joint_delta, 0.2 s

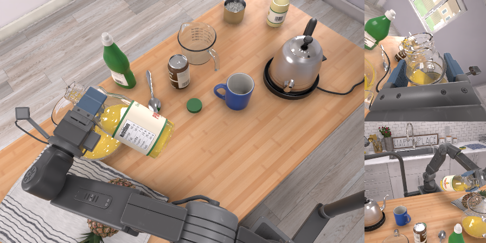R joints -26 28 91 -87 96 -126, 505 43 280, 33 -94 0, -39 -14 91, 74. Camera 146 100 762, 35 -28 -89, -72 -69 -7

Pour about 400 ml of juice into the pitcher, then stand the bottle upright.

R510480531504516562490
